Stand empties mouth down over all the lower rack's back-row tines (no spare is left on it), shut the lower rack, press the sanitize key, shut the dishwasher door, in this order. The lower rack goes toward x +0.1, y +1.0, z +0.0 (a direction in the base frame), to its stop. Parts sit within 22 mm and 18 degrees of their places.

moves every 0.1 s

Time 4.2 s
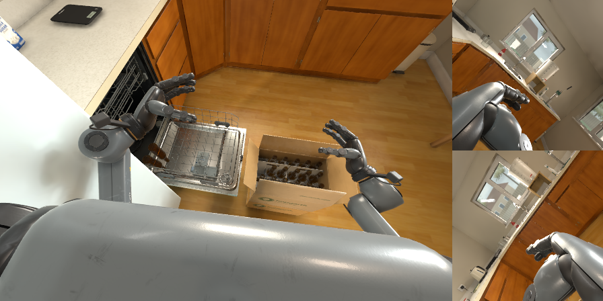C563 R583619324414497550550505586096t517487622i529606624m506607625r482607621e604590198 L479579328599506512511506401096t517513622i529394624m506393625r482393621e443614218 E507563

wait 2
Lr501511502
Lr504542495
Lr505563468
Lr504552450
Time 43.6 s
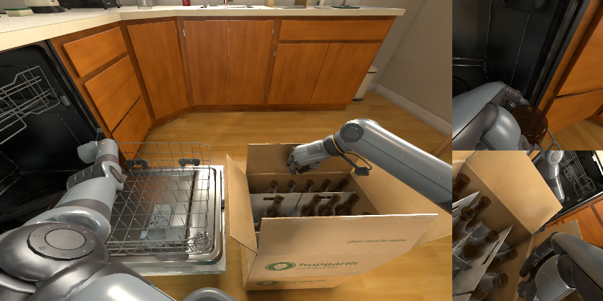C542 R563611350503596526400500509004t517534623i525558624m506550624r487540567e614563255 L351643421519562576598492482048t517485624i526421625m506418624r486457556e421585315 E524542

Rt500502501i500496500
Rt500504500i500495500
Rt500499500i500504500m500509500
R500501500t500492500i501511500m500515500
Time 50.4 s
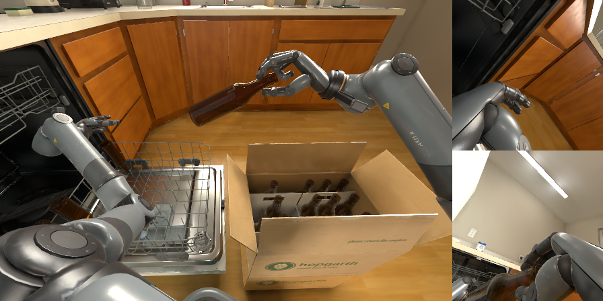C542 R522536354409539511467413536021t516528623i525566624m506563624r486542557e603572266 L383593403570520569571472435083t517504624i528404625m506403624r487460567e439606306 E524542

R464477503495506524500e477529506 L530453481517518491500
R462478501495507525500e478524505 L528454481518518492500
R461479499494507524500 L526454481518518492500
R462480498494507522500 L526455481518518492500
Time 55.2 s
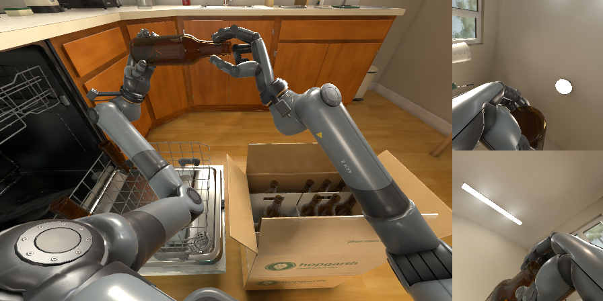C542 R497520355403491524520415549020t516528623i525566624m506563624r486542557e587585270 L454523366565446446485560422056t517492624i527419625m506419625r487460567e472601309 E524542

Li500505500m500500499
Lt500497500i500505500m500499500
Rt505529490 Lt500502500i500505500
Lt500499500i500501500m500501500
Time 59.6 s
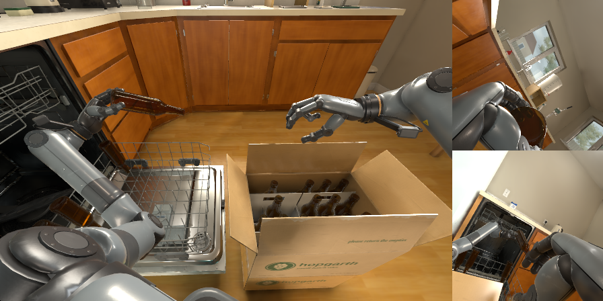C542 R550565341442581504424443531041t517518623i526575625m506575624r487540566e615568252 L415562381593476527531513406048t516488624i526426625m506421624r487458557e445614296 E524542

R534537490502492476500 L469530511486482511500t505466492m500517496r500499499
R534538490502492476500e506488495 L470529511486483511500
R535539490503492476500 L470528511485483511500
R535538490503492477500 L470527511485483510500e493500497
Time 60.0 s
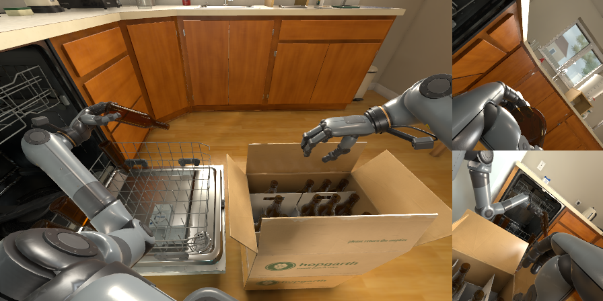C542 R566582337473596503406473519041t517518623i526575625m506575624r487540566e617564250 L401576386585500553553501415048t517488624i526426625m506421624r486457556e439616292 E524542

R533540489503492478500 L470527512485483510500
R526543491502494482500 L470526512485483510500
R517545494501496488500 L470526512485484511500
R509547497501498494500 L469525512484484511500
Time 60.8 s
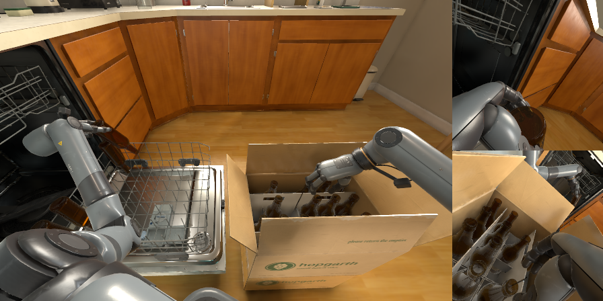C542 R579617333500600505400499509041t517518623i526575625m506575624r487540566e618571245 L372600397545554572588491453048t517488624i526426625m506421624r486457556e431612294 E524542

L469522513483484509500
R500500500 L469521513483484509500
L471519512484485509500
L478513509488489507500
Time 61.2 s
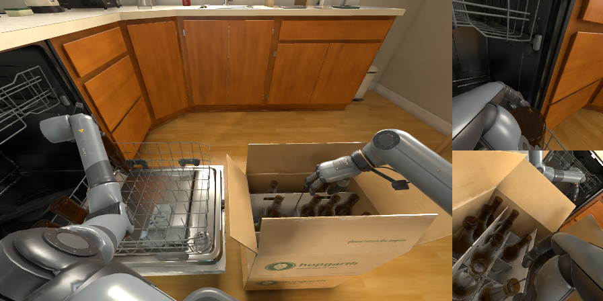C542 R579617333500600505400499510041t517518623i526575625m506575624r487540566e618571245 L358611402521575563597494475048t518488624i526426625m506421624r486457556e427606301 E524542

L486508506492493504500
L494503503496496502500t502466492
hold
hold
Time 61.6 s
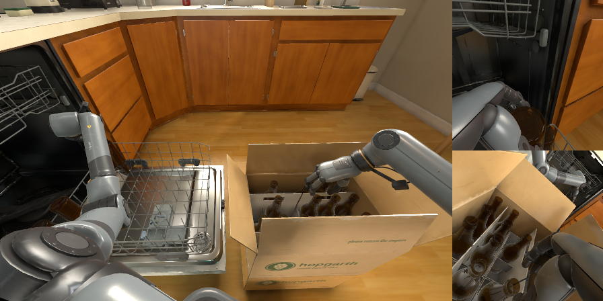C542 R579617333500600505400499510041t517518623i526575625m506575624r487540566e618571245 L354613403513580558598497482047t517488624i526426625m506421625r486457556e425603303 E524542

hold
L500499500
hold
R500506499 L500501500499500500500
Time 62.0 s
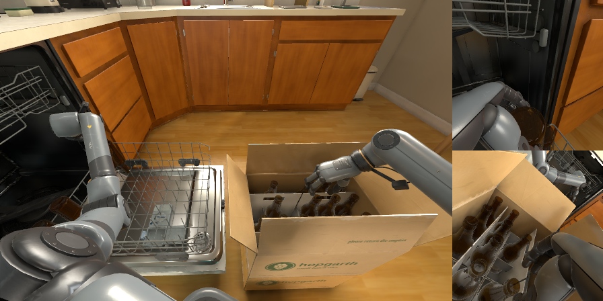C542 R579617333500600505400499510041t517518623i526575625m506575624r487540566e618571245 L354613403513580558598497482047t516488623i526426625m506421625r486457556e425603303 E524542

R500516498 L500504501498500500500
R500525498500500499500 L500508502498500500500
R500529500 L500512503498500500500
R500528500t500505500i500495500m500496500 L499516502498500499500
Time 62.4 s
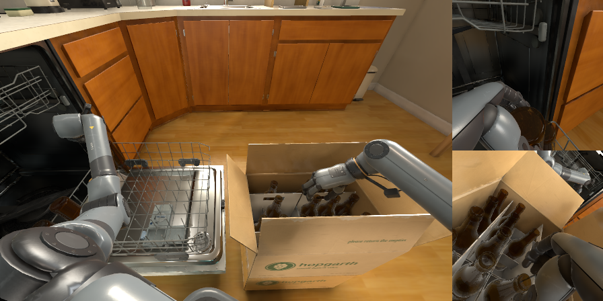C542 R579627333501600505400500509041t517518623i526575625m506575624r487540566e617575245 L354617404513582556598496482047t516488623i526426625m506421625r486457556e425602304 E524542

R501522500500500500500 L499519501
R500513499i500495500m500496500 L498521499500500499500
R500506499t500504500i500495500m500496500 L497526499500500498500
Ri500495500m500496500 L497528499500500497500
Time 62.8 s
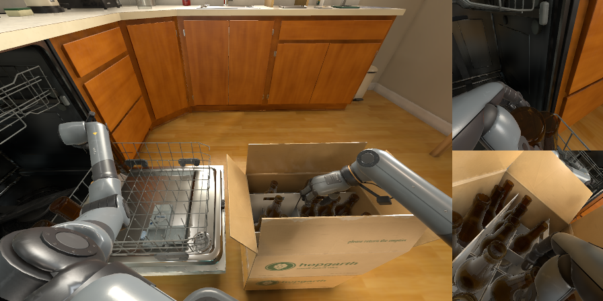C542 R579633333500600505400500509030t517523623i526569625m506571624r487540566e616578245 L353627404515582555598494482047t516488623i526426625m506421625r486457556e425603303 E524542

Rt500503500i500495500m500496500 L496529499500500497500
Rt500499500i500495500m500496500 L496527499500500497500
Ri500499500m500496500 L496522499500500498500
Rm500496500 L497517500500500498500
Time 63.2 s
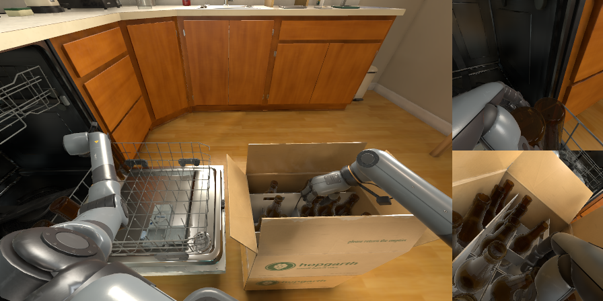C542 R579633333501600505400500509026t517523624i525565625m506565624r487540566e616578245 L352639404519582554598490482047t516488623i526426625m506421625r486457556e424602303 E524542

Rm500496500 L498512500
Rt500502500i500498500m500501500 L499506500
R500501500t501513497i499493498m500496498r500500499
R500498500t502520495i499490497m500493497r500500497
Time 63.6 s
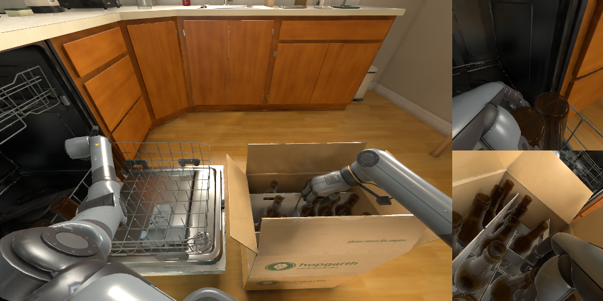C542 R579633333501600505400500509024t517524623i525565625m506564624r487540566e616578245 L352642404520581554598488482047t516488623i526426625m506421625r486457556e423601303 E524542

R499493499t501517496i499491497 L500499499
R498485498t502518495i499490497m500491497r500500497 Lt505466493
R497479497t502521494i499488496m500490496r500500497
R497476497t502522494
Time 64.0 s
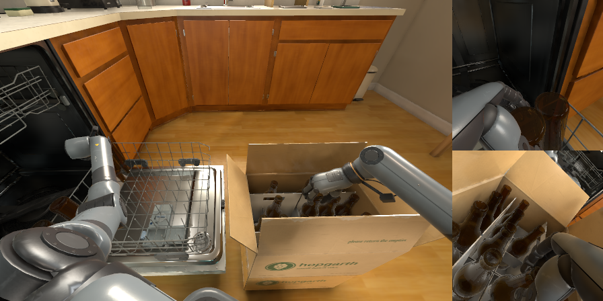C542 R578628332501600505400500509022t517526623i525564625m506563624r487540562e617576244 L352642404520581554598489482048t517488624i526426625m506421625r486457556e423602303 E524542

R497476498t503525492i499487496m500489495r500500497
R498476498t503527491i499485495m500487494
R499477498t503530489i499484494m500486493r500501497e504488501
R499477499t503529489
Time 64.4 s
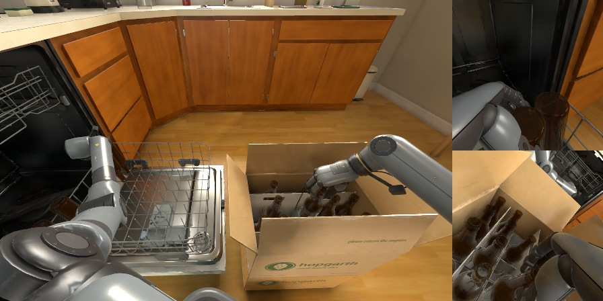C542 R577618331501600505400500509021t517526623i525564625m506564624r487541559e618572243 L352642404520582554598489482048t518488624i526426625m506421625r486457556e423602303 E524542

R499476500r500501498
R500480500r500501499
R500490499
hold
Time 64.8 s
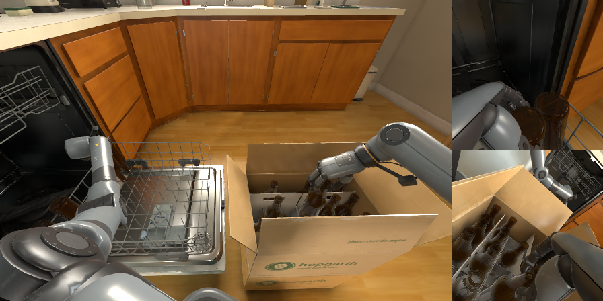C542 R577611331501600505400500509021t516527623i525564624m506564624r487542557e619569244 L352642404520581554598489482048t518488624i526426625m506421625r486457556e424602303 E524542

Lt502466492m500517495
hold
R500499500
hold
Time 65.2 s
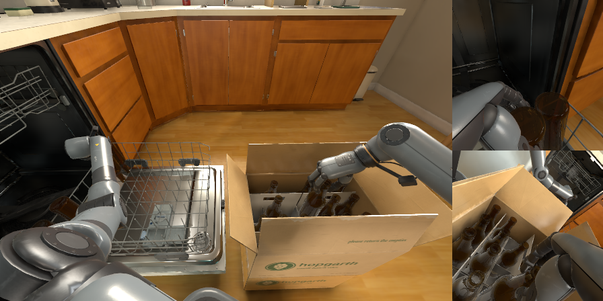C542 R577611331501600505400500509021t516527623i525564624m506564624r487542557e619569244 L352642404520582554598489482048t516488624i526426625m506421625r486457556e423602303 E524542

L499498500
hold
L500498500
hold
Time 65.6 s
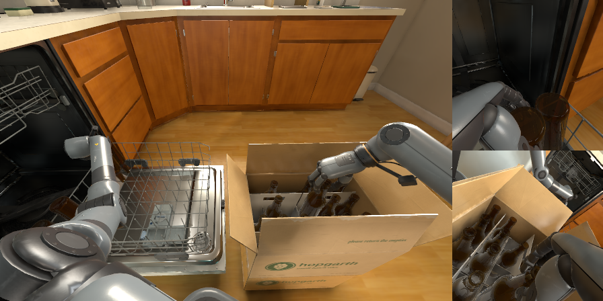C542 R577611331501600505400500509021t516527623i525564624m506564624r487542557e619569244 L351642404520582554598489482048t516488624i526426625m506421625r486457556e423601303 E524542

hold
R501492500 Lt503474495i499513497m500513496
R501482500 L500498500t501491499i500505499m500505499
R501467501 Lt500501500i500499500m500499500
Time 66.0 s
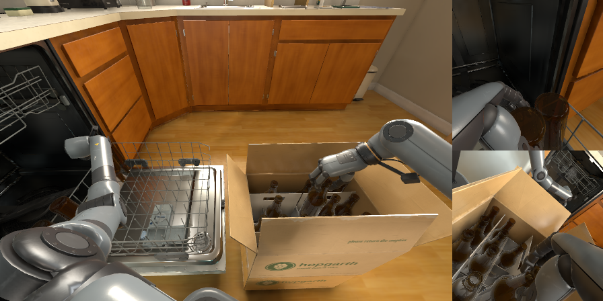C542 R577608331501600505400500509021t516527623i525564624m506564624r487542557e619568244 L351642404520582554598488482048t516489623i526426625m506421625r486457556e423601303 E524542

R501456501 Lt500501500
R502447501 Lt500501500i500498500m500498500
R501444501499500501500e500475509 Lt500501500i500497500m500498500
R498449503498500506500 L500499499t501504500i501493500m500494500r500501502
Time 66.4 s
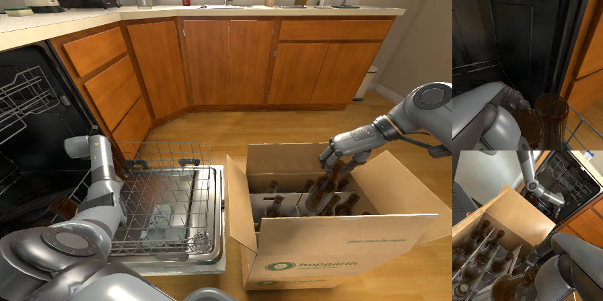C542 R578586332500600505400500509021t516527623i525564624m506564624r487542557e619559247 L351641404520581555598489482053t516491623i526424625m506418625r486457556e423601304 E524542

R493458504496500512500 L500498499t501507500i501487500m500489500r500501505
R488469506495500518500 L500494498t501509500i501485500m500488500r500501505
R484476507494501522500 L499487495t500506500r500501505
R479478509493502525500 L498477491501500499500r500501505
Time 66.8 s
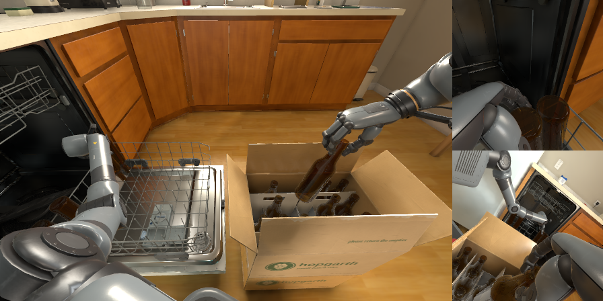C542 R572571334476597498403476511021t516527623i525564624m506564624r487542557e617558253 L351638403520581555598489482076t517500623i528408625m506406625r487458562e423602303 E524542

R476478510494502525500 L500468488502501498500t500502500i500497500m500497500r500501504
R472476512494502525500 L511464488505504496500t500503500i500496500m500496500r500501503
R468475513494503525500e489511512 L523463489509508492500m500498500
R465474514494504525500e489512511 L533463489513511489500
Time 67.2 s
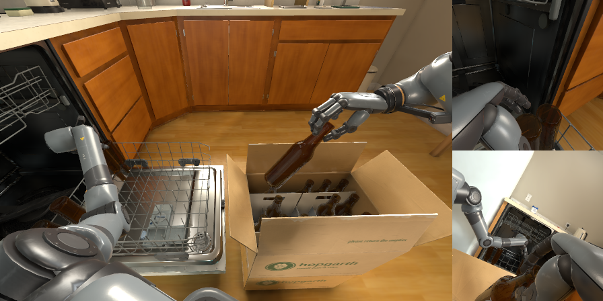C542 R559561339442581491419444517021t516527623i525564624m506564624r487542557e612562259 L356624398528575560596484476083t517503623i528404625m506402625r487460566e426606299 E524542

R463473514495504525500e488514511 L539461488516513488500
R459472515494505525500e483522513 L540460488517515487500
R457472515493506524500e480527512 L538459488517517488500
R455471514493506524500 L537458488517518489500
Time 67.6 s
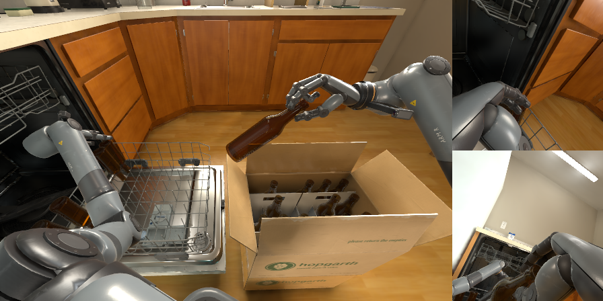C542 R541548345417555490445422528020t516527623i525564624m506564624r487542557e605570264 L373606393552553567585477453083t517503623i528403625m506403625r487460566e432612295 E524542

R454472513493506524500e474530510 L536456487518518489500
R454472512492507524500 L533456487518518489500
R454473511491508524500 L531457487517518490500
R453473509490508524500 L530457487517519491500
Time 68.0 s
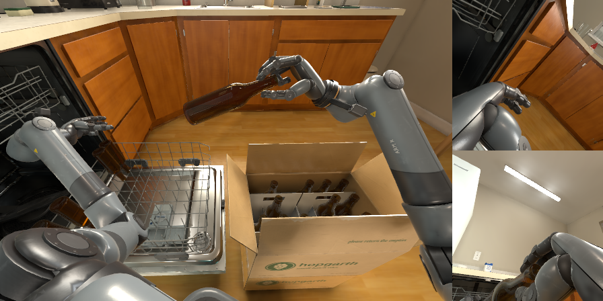C542 R521535351403522493477412542020t516527623i525564624m506564624r487542557e594581268 L388587388574527562567481428083t517503623i528403625m506403625r487460566e435612296 E524542

R453475508490507523500 L529456487517519492500
R455477506489507522500e467523505 L527456487518519492500
R459479504489507521500e467521504 L527456487518519492500
R469483502492505517500e474514503 L527456487518519493500
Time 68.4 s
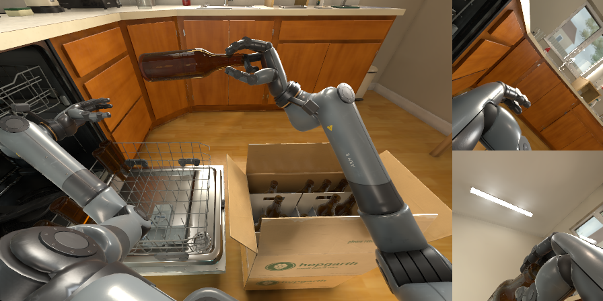C542 R502524354400490502509418557020t516527623i525564624m506564624r487542557e582590270 L400568382590504543543496410083t517503623i528403625m506403625r487460566e437610300 E524542

R480489501495503511500t504528490m500484492r500501499 L526456487518518493500
R490495500498502505500 L526455487518519492500
L527455487518519492500e499492510
L527456487518519493500e500492509
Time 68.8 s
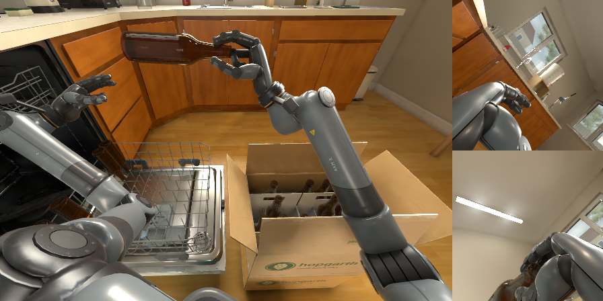C542 R497521355402481506518422560020t516527623i525564624m506564624r486543556e578591271 L412548375598486516519518403083t517503623i528403625m506403625r487460566e438606306 E524542

R500499499500500501500 L526458487517518493500
L527458488517518492500
L528459488517518492500e507489512
L527461488517517492500e507490510
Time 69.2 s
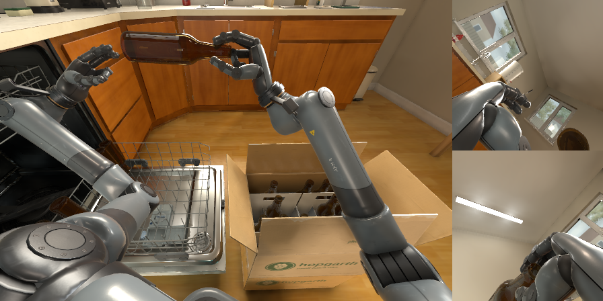C542 R497521355402481506518423561021t516527623i525564624m506564624r486543556e578591271 L424530369596476485497542409083t517503623i528403625m506403625r487460566e441601312 E524542

L526464489516516492500
L521472492512512494500
L514482495507508496500
L506491497503504498500
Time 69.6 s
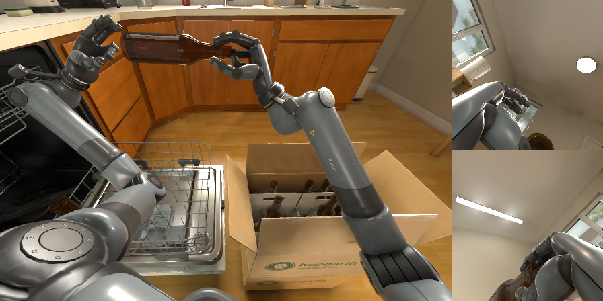C542 R497521355402481506518423561021t516527623i525564624m506564624r486543556e577591271 L432518365589473463485558420083t517503623i528403625m506403625r487460566e446596316 E524542

hold
hold
hold
hold
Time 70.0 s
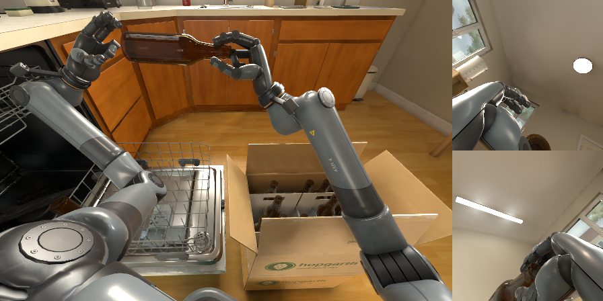C542 R497521355402481506518423561020t516527623i525564624m506564624r486543556e578591271 L433517364588472462485559421083t517503623i528403625m506403625r487460566e446596317 E524542

hold
L500501500
hold
hold
